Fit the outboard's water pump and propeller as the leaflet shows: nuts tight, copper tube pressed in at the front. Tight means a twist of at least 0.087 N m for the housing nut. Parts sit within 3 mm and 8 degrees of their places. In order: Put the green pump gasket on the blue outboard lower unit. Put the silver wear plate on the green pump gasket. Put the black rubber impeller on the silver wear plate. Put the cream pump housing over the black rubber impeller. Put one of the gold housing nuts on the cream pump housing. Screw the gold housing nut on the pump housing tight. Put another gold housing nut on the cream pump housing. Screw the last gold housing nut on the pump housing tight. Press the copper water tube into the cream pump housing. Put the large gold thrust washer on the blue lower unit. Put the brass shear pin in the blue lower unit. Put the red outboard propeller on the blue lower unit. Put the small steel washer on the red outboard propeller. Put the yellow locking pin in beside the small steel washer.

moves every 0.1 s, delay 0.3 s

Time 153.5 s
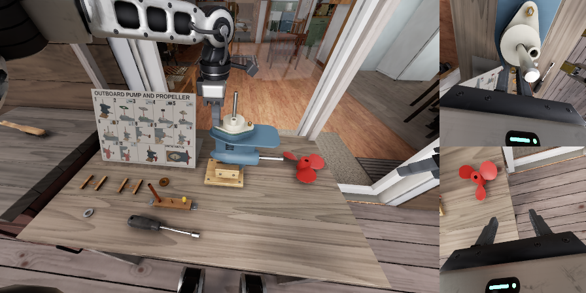C545 R613573302503594534600500492066e625543216 L493565341500600500502500400016e431500306 E505545

L500500501500554500500e497508504
L500500501500558500500
L500500502500558500500
L501500502500550500510
L500499501500510500507
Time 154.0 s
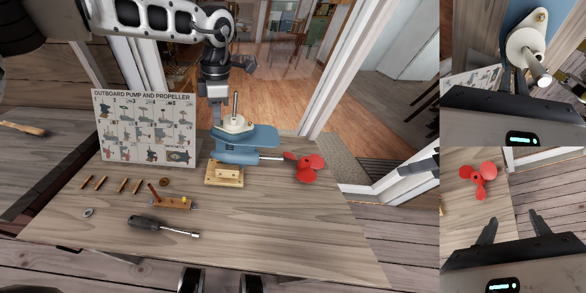C545 R613573302503594534600500492066e625543216 L494565341500600500499500400009e432501306 E505545

L499500499500467500500e501493497
L500500497500446500500
L500500497500442500500
L500500498500442500500e504488495
L500500499500450500484
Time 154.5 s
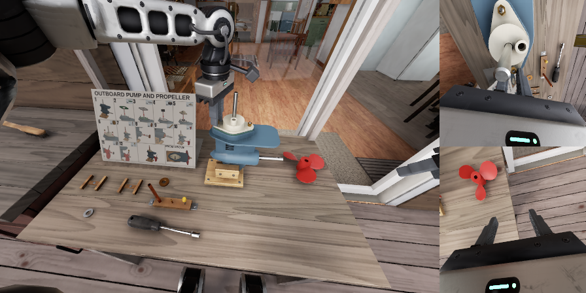C545 R613574302503594534600500492066e625543216 L494565342500600500461500408016e431503307 E505545

L500500500500490500500
L500500500500534500500
L500500501500554500500
L501500501500558500500e497509504
L501500502500558500500
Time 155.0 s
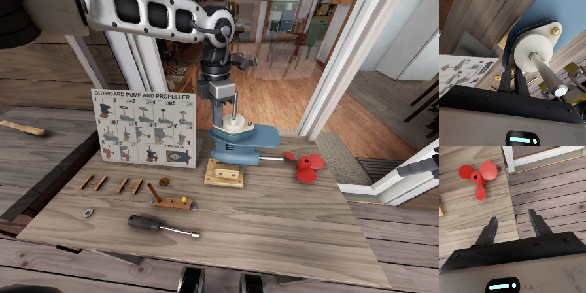C545 R613573302503594534600500492066e625543216 L493565341500600500538500407010e432499305 E505545

L501500501500550500510
L501499500500510500507
L500500499500467500500e502493497
L500500498500446499500
L500500498500442499500
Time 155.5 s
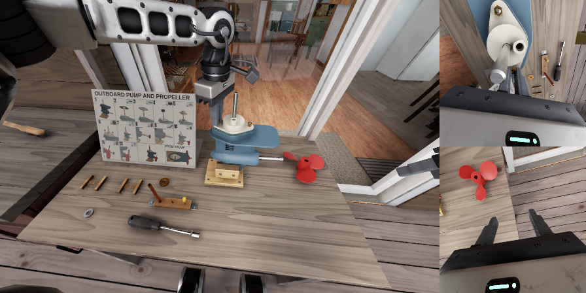C545 R613574302503594534600500492066e625543216 L494566342500600500442500419011e431504307 E505545

L500500499499442500500
L500500498499451500484e505489495
L500500500500490500500
L500499500500533500500
L500499501500554500500
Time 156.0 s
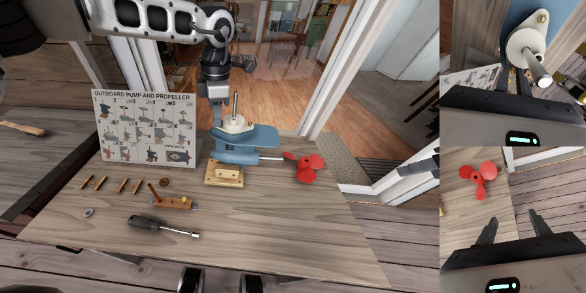C545 R613573302503594534600500492066e625543216 L494565341500600500524500403016e432500306 E505545

L500499501500559500500
L500499502500558500500e498508504
L501499502500550500510
L500499501500510500507
L499500499500467500500
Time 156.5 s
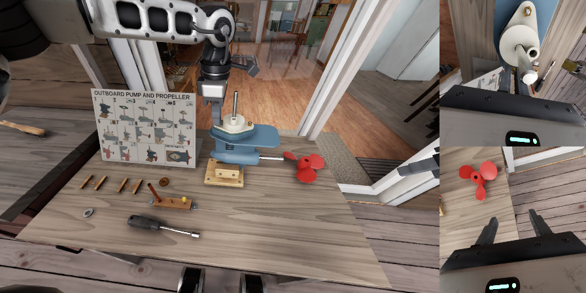C545 R613573302503594534600500492066e625543216 L494565341500600500477500403009e431502307 E505545

L500500498500446500500
L500500498500442500500e503488495
L500500498500442500500
L500500498500446500500
L501500499500467500500
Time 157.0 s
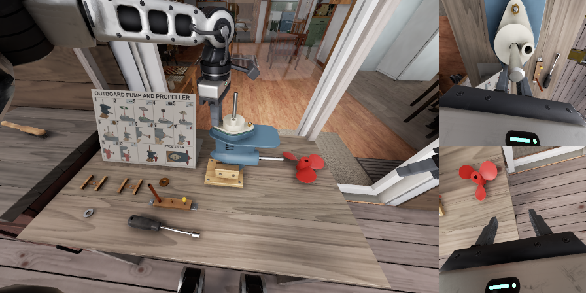C545 R613574302503594534600500492066e625543216 L494566341500600500481500402016e431503307 E505545

L500500499500488500500
L500500500
hold
L500500500500505500484
L499500501500524500500
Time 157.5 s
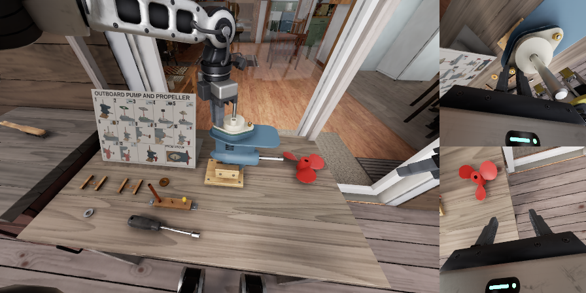C545 R613574302503594534600500492066e625543216 L494566341500600500552500415016e432498305 E505545

L499500501500546500500e497507503
L500500501500556500500
L500500502500557500500
L501500502500557500500
L501500502500550500510
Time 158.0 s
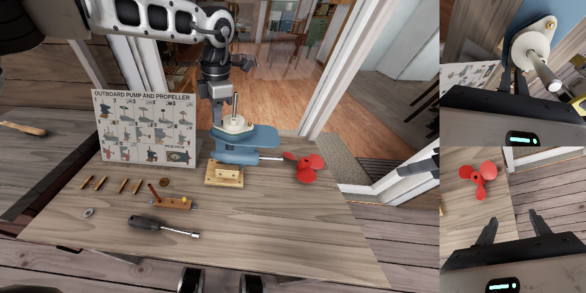C545 R613574302503594534600500492066e625543216 L494565341500600500519500402009e432500306 E505545

L500500501500510500507e501500500
L499500499500467500500
L500500497500446499500
L500500497500442499500e502488495
L500500498500442500500
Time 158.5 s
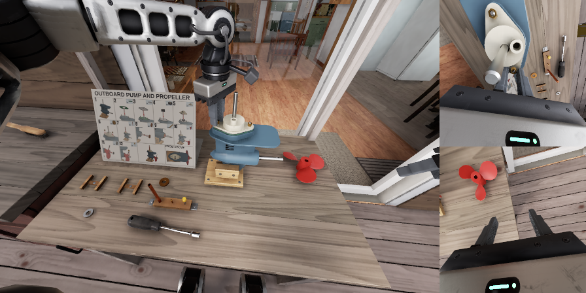C545 R613573302503594534600500492066e625543216 L494565342500600500445500417016e431504307 E505545

L501500499500451500484
L500500500500490500500
L500500500500533500500
L500500501500554500500
L500500502500558500500e498509504
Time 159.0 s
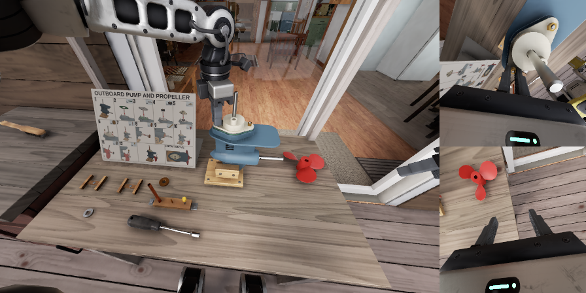C545 R613573302503594534600500492066e625543216 L494565341500600500540500408010e432499305 E505545

L500500502500558500500
L501500502500549500510
L500500501500509500507
L500500500500467500500
L500500498500447500500e502488495
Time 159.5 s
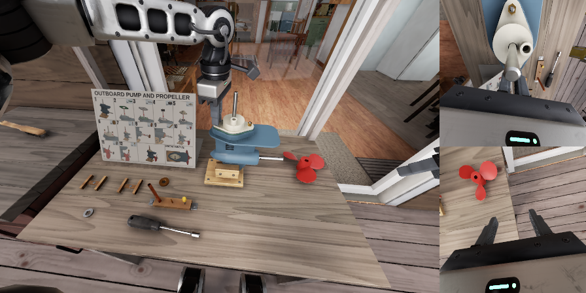C545 R613573303503594534600500492066e625543216 L494565342500600500456500410009e431503307 E505545

L500500497500443500500
L500500498500442500500
L500500498500450500484
L500500500500490500500
L500500500500533500500
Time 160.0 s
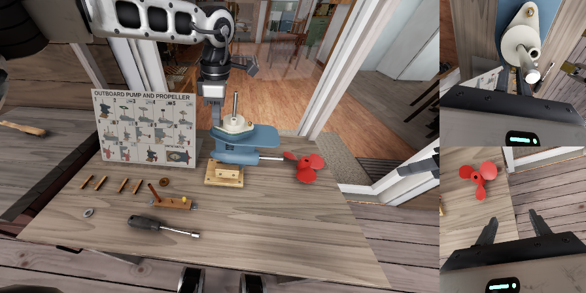C545 R613573302503594534600500492066e625543216 L494565341500600500502500400016e431501306 E505545

L500500501500554500500e497508503
L500500502500558500500
L501499502500558500500
L501499502500550500510
L500499501500510500507
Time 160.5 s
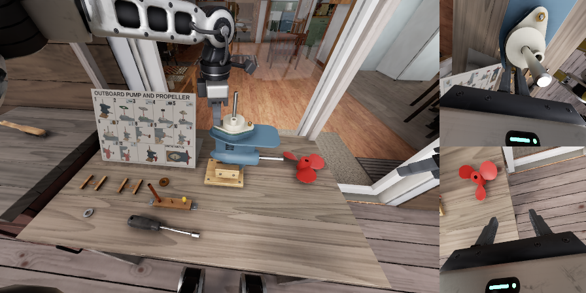C545 R613573302503594534600500492066e625543216 L494565341500600500498500400009e431501306 E505545

L500500499500467500500e501492497
L500501498500446500500
L500500497500442500500
L500500498500442499500
L500500499500450499484e503489495
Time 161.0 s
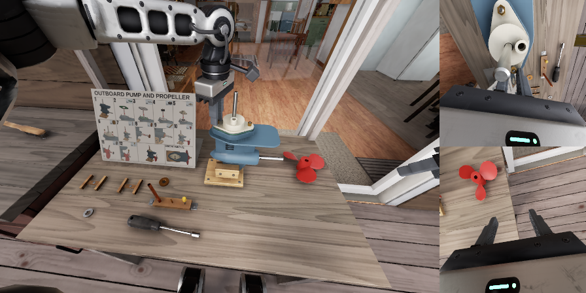C545 R613573302503594534600500492066e625543216 L494565342500600500460500408016e431503307 E505545

L500500500500490500500
L500500500500533501500
L500500501500554500500
L500500502500558500500
L500500502500558500500e499509504
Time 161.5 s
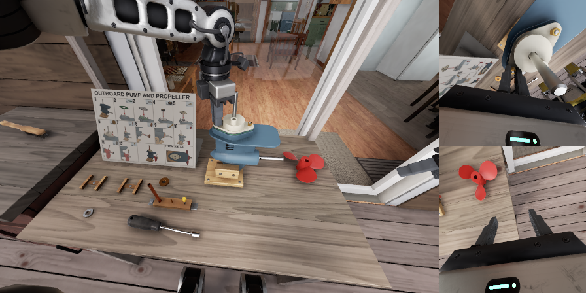C545 R613573302503594534600500492066e625543216 L494565341500600500537500407010e432499305 E505545

L501500502500550500510
L500500501500510500507
L500500499500467500500
L500499498500446500500
L500500497500443500500e503488495
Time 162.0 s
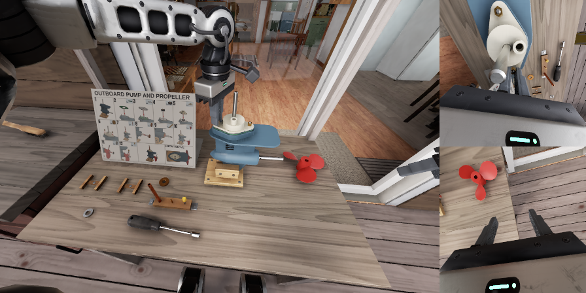C545 R613573302503594534600500492066e625543216 L494565342500600500442500419017e431504307 E505545

L500500498500443500500
L500500498500446500500
L500500499500466499500
L500500500500488500500
L500500501500498500500
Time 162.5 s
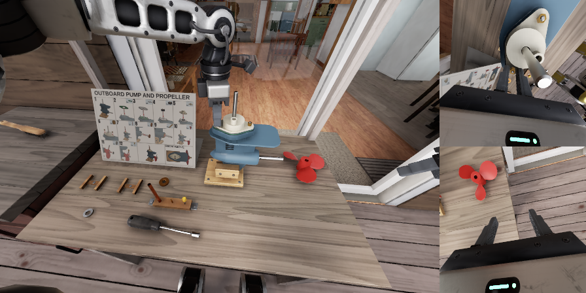C545 R613573302503594534600500492066e625543216 L494565341500600500524500403016e432500306 E505545

L500500500
L500500500500504500484
L500499501500524500500
L500499501500546500500e497506503
L500499501500556500500
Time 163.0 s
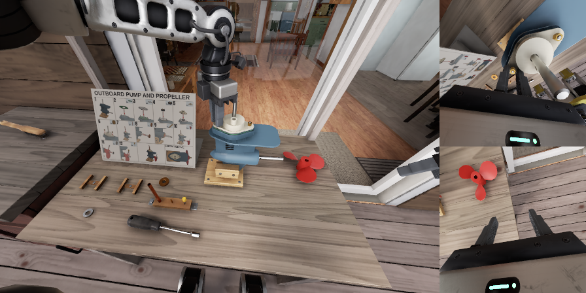C545 R613573302503594534600500492066e625543216 L494565341500600500552500415016e432499305 E505545

L500499502500557500500
L501499502500557500500
L501499502500550500510
L500499500500510500507e500499499
L499500499500467500500
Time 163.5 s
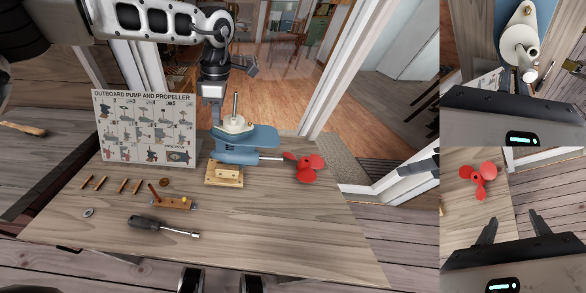C545 R613573302503594534600500492066e625543216 L493566341500600500488500401009e431503307 E505545

L500500498500446500500
L500501498500442500500
L500500497500443500500e503487495
L500500498500451500484
L500500500500490500500
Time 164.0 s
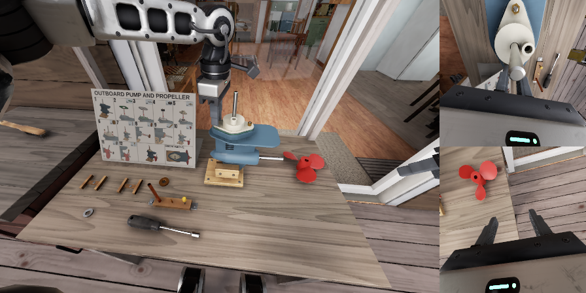C545 R613573302503594534600500492066e625543216 L493565342500600500481500402016e431502307 E505545

L500500501500533500500
L500500501500554500500
L501500502500557500500
L501500502500557500500e498508503
L501500501500550500510
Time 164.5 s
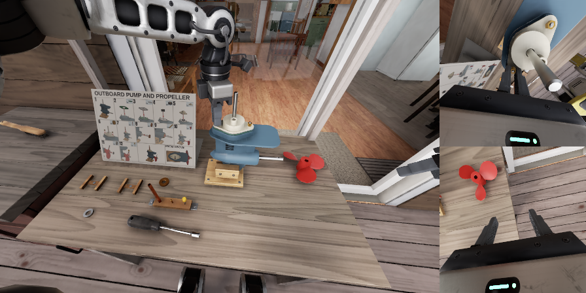C545 R613573302503594534600500492066e625543216 L493565341500600500520500402009e431500306 E505545

L501500500500510500507
L500500499500467499500
L499499499500446499500
L499500498500443500500e503488495
L500500498500443500500
